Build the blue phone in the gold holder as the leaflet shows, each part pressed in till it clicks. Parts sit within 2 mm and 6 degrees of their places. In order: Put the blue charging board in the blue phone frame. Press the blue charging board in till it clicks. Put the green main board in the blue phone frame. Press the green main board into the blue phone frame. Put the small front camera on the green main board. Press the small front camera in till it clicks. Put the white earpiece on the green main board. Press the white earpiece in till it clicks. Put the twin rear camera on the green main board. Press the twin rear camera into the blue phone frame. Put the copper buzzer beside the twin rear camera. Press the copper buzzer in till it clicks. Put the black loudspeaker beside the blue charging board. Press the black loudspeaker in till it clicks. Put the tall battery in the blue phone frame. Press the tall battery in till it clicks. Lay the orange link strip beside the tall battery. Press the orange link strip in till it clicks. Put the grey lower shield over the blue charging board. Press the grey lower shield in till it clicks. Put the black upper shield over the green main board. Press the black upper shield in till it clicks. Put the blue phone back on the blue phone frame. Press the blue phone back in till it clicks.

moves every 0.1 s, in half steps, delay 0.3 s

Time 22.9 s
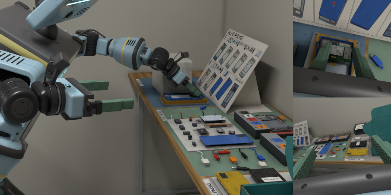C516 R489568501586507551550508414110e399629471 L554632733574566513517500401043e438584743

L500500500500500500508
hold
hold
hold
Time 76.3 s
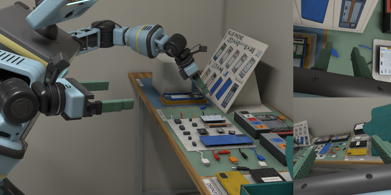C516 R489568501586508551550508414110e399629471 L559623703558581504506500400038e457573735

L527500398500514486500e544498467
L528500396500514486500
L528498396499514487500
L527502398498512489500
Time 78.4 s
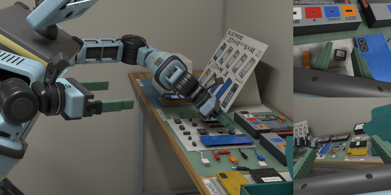C516 R489568501586508551550508414110e399629471 L576636639576564486482500402038e487583706

hold
hold
L500500500500500500495
hold
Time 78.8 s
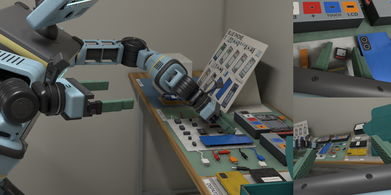C516 R489568501586508551550508414110e399629471 L576638639576563486482500402038e487585705

L500500500500500500495
hold
L500500500500500500495
hold
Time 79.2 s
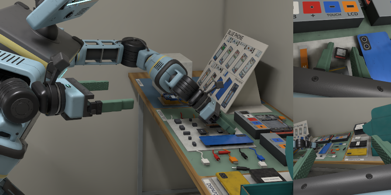C516 R489568501586508551550508414110e399629471 L576638639576563486482500402028e487585705

L500500500500500500495
hold
L500500500500500500495
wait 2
L500474500
L497446505500498500500e497466508
L484432528500496500500e485458526
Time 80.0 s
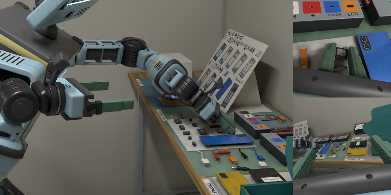C516 R489568501586508551550508414110e399629471 L576638639576563486482500402024e487585705

L469432551500494500500e465460549
L457452572500492500500
L451478585500490500500
L447498592501488503500
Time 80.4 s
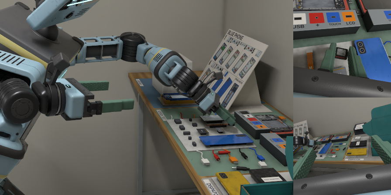C516 R489568501586508551550508414110e399629471 L575629641576563487483500401024e486579708

L447498592502488501500
L447500592500488500500e430498559
L446500593500486500500e425498556
L444500592500486500500e421504551
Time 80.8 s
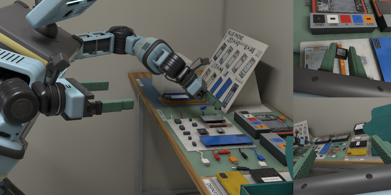C516 R489568501586508551550508414110e399629472 L564622659577564493491500400024e473576723

L445500591500486500500e421504544
L447502592501486503500
L447500592502486501500
L446500593500486500500
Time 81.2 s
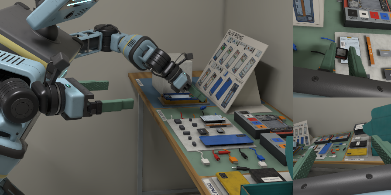C516 R489568501586507551550508414110e399629471 L552622680578563500500500400024e457577735

L445502591500488500500
L445502591500490500500
L448506590500490500500
L452518583
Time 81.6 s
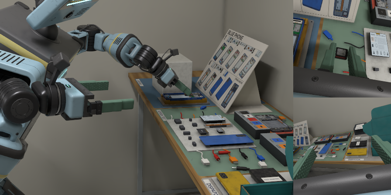C516 R489568501586507551550508414110e399629471 L541622701577563509511500401024e438579744

L460530567500496500500
L475538541
L490538515
L498524503
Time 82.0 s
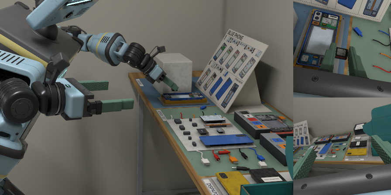C516 R489568501586507551550508414110e399629471 L529624720576563513517500402024e418581747

hold
hold
hold
L502502497
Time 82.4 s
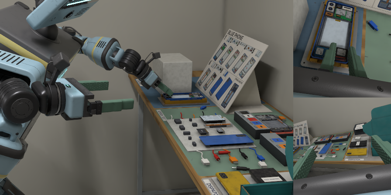C516 R489568501586508551550508414110e399629471 L526631726576563514519500402024e414581747

L502506497499502502500
L501508498
L501506498
hold
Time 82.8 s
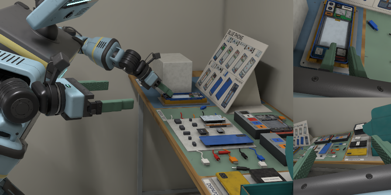C516 R489568501586508551550508414110e399629471 L526631725576564514518500402024e414581747

L500502500500500500510
L500502500500500500506
hold
hold
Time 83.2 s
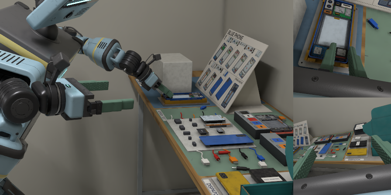C516 R489568501586508551550508414110e399629471 L526632725576564513518500402024e415581747

hold
L500496500
L500492500
L500492500
hold
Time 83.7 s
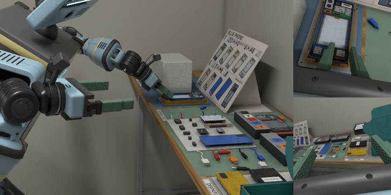C516 R489568501586508551550508414110e399629471 L526633725576564513518500402030e415581747

L499498502
hold
hold
hold
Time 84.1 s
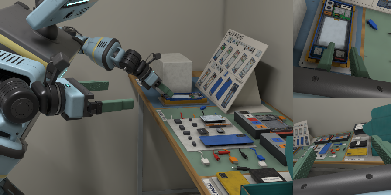C516 R489568501586508551550508414110e399629471 L526631725576564513518500402030e415581747

L501502498500500500470
hold
L498502499
L498504499
hold
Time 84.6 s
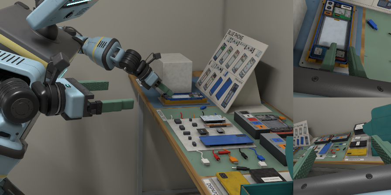C516 R489568501586508551550508414110e399629471 L526631725576564513518500402016e415581747

L500504500
L500506500
L500510500
L499512502
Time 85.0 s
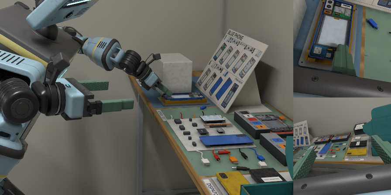C516 R489568501586508551550508414110e399629471 L526632725576564513518500402000e415581747

L499514502
L498518503
L498522503
L497524505
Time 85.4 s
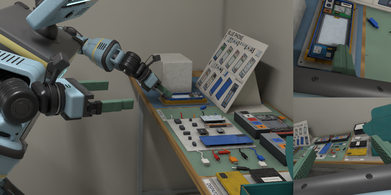C516 R489568501586507551550508414110e399629471 L526633725576563513518500402000e415581747

L495528504
hold
hold
hold
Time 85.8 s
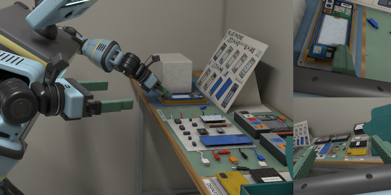C516 R489568501586507551550508414110e399629471 L526633725577562513517500402000e415581747

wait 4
L499514502
L500500500
L503492499
L502480497
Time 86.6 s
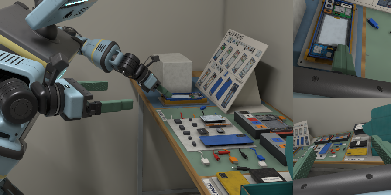C516 R489568501586507551550508414110e399629471 L526634725578562513517500402000e414581747

L506462492
L512452482
L531458456
L550470432500498500540
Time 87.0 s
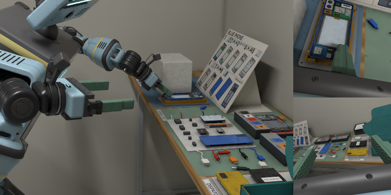C516 R489568501586508551550508414110e399629471 L526631725576564513518500402000e415581747

L557486420500498500540
L560496417500500500540e601488485
L558500416500500500540e602482476
L557498418500500500538e601486466
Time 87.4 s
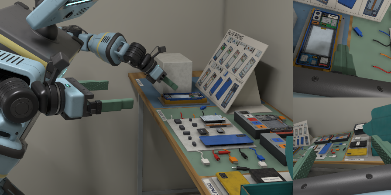C516 R489568501586508551550508414110e399629471 L532623716576564514518500402005e424580746

L557500418500500500500e599492460
L558500419e591492457
L557504418e588494450
L556510419e586498442
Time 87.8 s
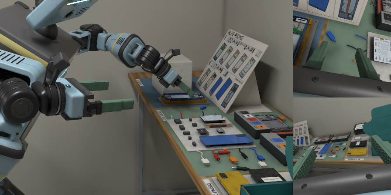C516 R489568501586508550550508414110e399629471 L545622697575564514518500402062e446578741

L549520429e571504446
L540532443e554512454
L522538467e534516470
L509536487
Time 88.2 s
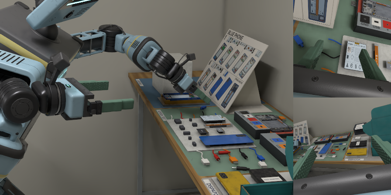C516 R489568501586508550550508414110e399629471 L558623679575564514518500402071e466576729

L501522498
L500502500
hold
hold
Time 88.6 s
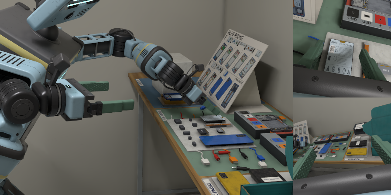C516 R489568501586508551550509414110e399629470 L563631670575564514519500402071e475580722

L500508500
L498516499500498500500
L498520499
L498516499
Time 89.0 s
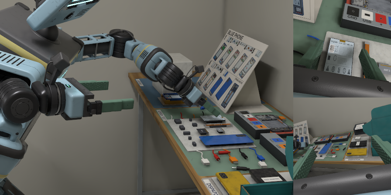C516 R489568501586508551550508414110e399629470 L563631670576564514518499402071e475580722

L500512500
L500508500
hold
hold
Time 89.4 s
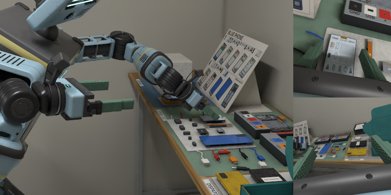C516 R489568501586508551550508414110e399629470 L563635670575564514519499402071e475582722

L500500500500500500495
hold
L500500500500500500495
hold
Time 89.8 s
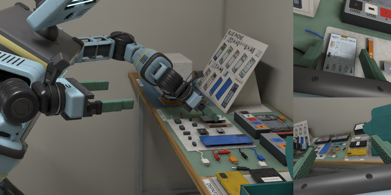C516 R489568501586508551550508414110e399629470 L563636670575564514519499402071e475582721

L500500500500500500495
hold
L500500500500500500495
hold
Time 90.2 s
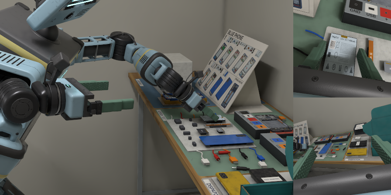C516 R489568501586508551550508414110e399629470 L563636670575564514519499402057e475582721

L500500500500500500495
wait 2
L500476500
L495452504
L476440522e471468526
L454444544
